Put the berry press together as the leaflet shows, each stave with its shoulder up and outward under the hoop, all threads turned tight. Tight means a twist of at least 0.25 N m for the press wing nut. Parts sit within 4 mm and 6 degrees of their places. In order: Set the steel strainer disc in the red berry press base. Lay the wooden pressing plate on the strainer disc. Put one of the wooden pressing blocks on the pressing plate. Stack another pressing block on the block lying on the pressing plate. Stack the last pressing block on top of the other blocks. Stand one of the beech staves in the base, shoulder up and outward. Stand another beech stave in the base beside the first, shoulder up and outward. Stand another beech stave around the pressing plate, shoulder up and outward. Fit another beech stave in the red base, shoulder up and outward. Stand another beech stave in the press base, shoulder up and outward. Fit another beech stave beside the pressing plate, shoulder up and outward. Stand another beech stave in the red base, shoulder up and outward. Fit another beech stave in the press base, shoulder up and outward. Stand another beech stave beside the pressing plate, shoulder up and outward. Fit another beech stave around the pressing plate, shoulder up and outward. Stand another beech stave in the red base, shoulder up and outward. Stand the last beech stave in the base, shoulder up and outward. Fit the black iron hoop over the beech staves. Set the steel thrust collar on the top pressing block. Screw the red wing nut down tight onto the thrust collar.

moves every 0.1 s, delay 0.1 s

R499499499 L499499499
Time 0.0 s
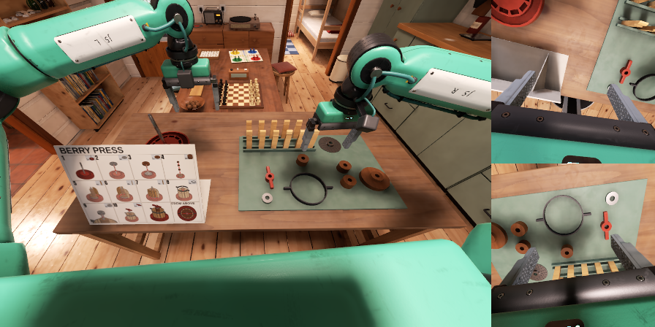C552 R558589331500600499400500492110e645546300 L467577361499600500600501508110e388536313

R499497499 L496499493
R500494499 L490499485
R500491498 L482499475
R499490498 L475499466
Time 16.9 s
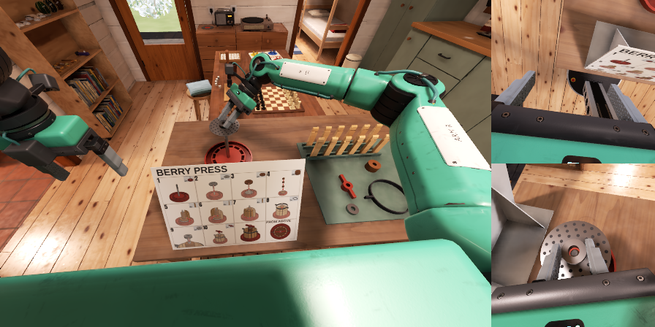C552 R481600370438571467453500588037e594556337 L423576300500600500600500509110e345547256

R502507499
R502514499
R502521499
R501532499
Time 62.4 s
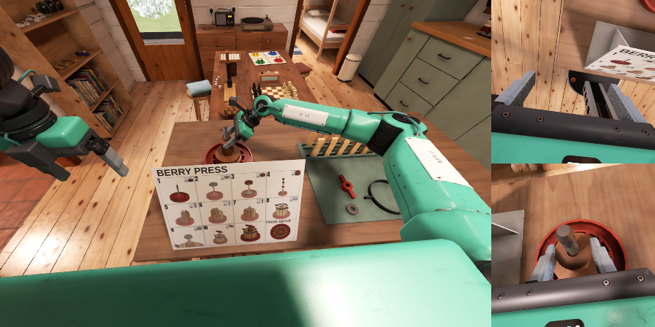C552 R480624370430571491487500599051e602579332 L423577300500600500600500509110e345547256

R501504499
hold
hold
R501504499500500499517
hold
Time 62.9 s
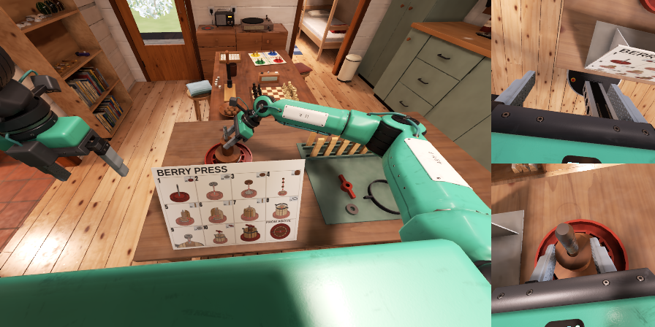C552 R480624371430571490487500599052e602579333 L423577300500600500600500509110e345547257

hold
hold
R505493499
R513486500
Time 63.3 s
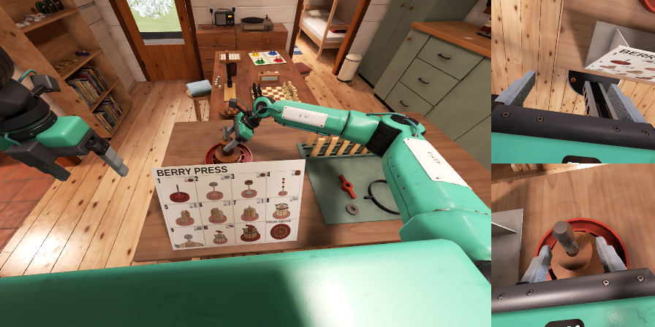C552 R481624370431571490487500599068e602579332 L423577300500600500600500509110e345547256

R524482500
R537482497
R549485499500501500500
R559490505500503500500
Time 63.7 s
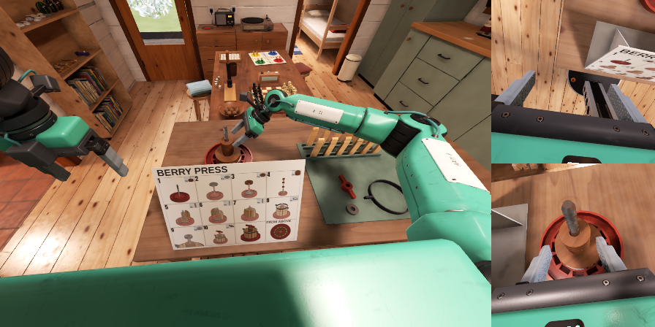C552 R495618370431571491488500599068e614576327 L423577300500600500600500509110e345547256

R564493510500504500522e540495475
R565495513500506500500e537495474
R564495515500507500500e534493474
R564496516500508500500e531494474
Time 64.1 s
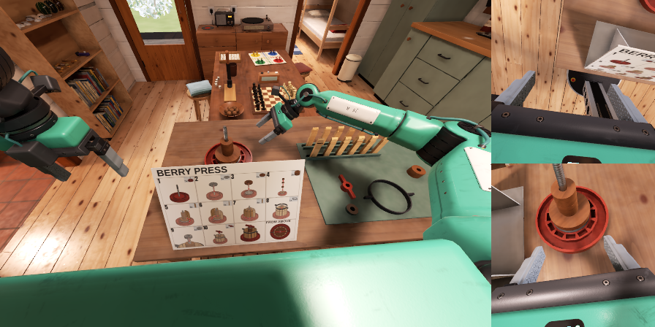C552 R518616375430571496495500600090e627575319 L423577300500600500600500509110e345547256

R565495515500509499500e528495474
R565495514500509499500
R564496513500509499500
R565498511499508500500
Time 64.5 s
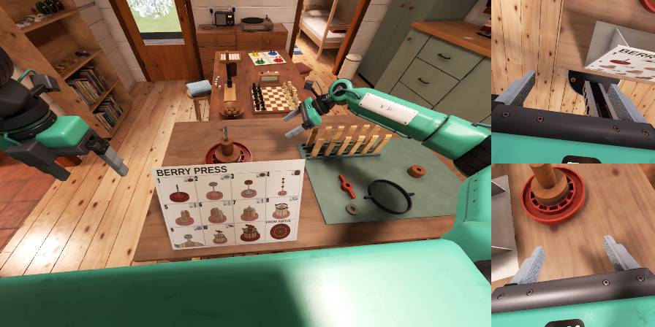C552 R545614383431572505507500600090e640572307 L423577300500600500600500509110e345547257

R565497510500508500500
R565498508500509499500
R565498506500509499500e516494476
R565499503500508499500e514493478
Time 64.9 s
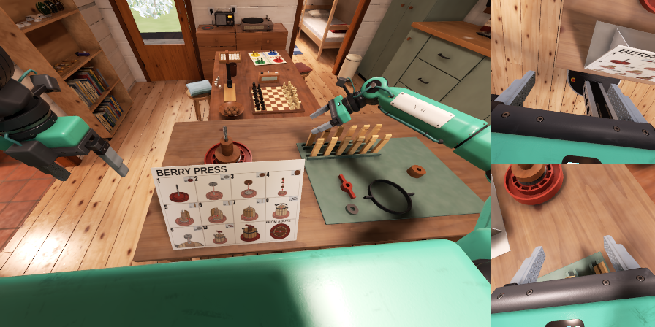C552 R572613387432572514520500598090e649571296 L423577300500600500600500509110e345547257

R565498500500508500500e513495478
R565499498500509500500e512497478
R566500495500509500500e511497478
R565500492500508500500e510496479
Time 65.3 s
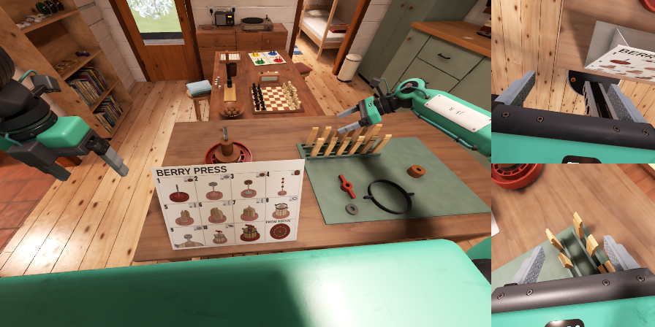C552 R600613388434572522532500595090e655569285 L423577300500600500600500509110e344547257

R564502489500508500500e509496479
R563502487501508500500e509495477
R563503484501508500500
R563504481500508500500
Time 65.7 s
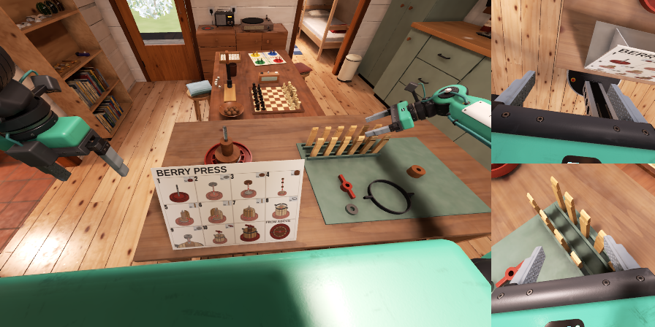C552 R631614383437571531544500590090e660566272 L423576300500600500600500509110e344547257

R561505478500508500500
R560507476500509500500
R559509474500509500500
R558510473500508500500
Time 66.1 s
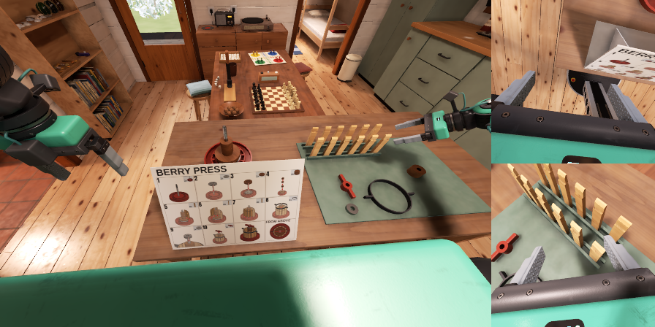C552 R657618374441571539555501583090e662564264 L423576300500600500600500509110e344547257

R557513471501508500500
R554516470501507500500
R550520471500506500500
R543524474500505500500
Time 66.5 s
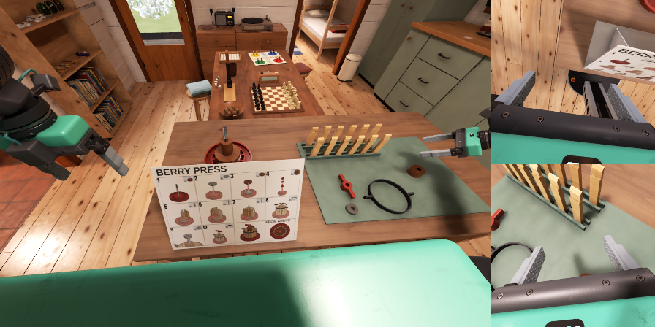C552 R678624364445570545563500578090e663564260 L423576300500600500600500509110e344547257

R534526478500504499500
R524527484
R514525490
R506521494
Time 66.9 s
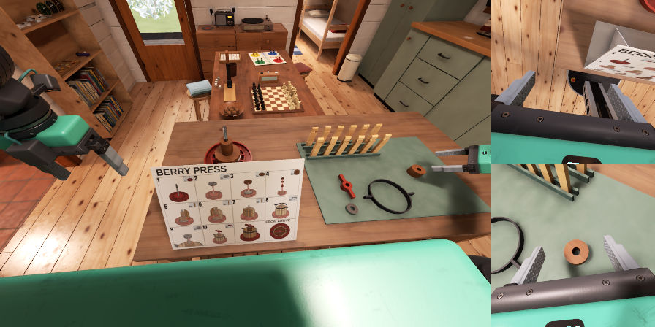C552 R692637356447571547566500575090e662568263 L423576300500600500600500509110e344547257

R502513497
hold
R499500499
hold
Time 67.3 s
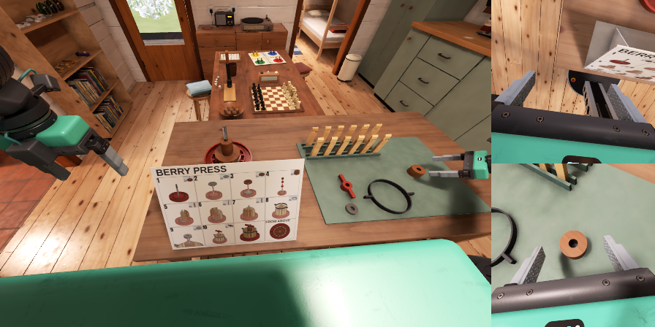C552 R693641355447571547566500575090e662570265 L423576300500600500600500509110e344547257

hold
hold
R498498499
R497497499
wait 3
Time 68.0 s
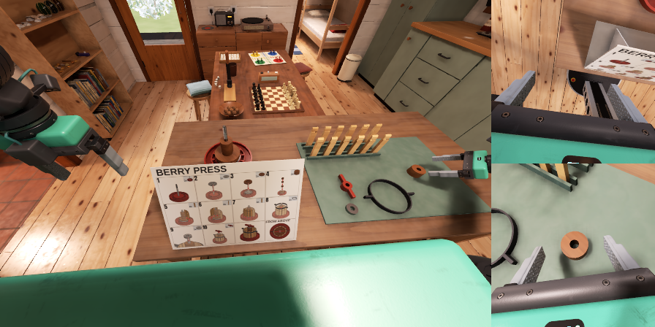C552 R693640355447571547566500575090e662570264 L423576300500600500600500509110e344547257

R496506502500501500485
R494513504500501501477
R492518505
R493519506
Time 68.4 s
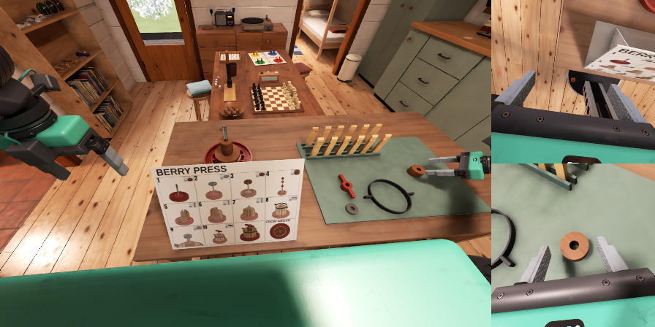C552 R691644356447570547567501574067e661572266 L423576300500600500600500509110e344547257

R493518505
R494513504
R496508502
R497504500500500499460
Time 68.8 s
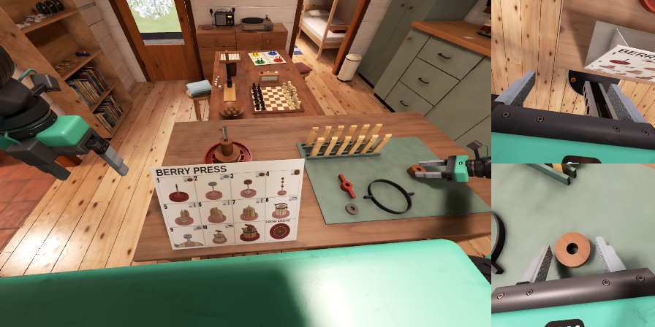C552 R689651358447570547567501574067e660575269 L423576300500600500600500509110e344547257

R499500499500500499460
R499499499500500500460
R499498499500500500490
R498497500500500500490
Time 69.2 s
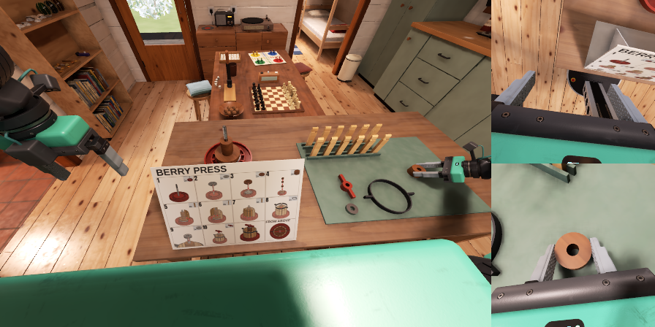C552 R688653359447571547567500574050e660576269 L423576300500600500600500509110e344547257

R494489502500500500490
R488481505
R477472509501499500500
R466468513501497500500
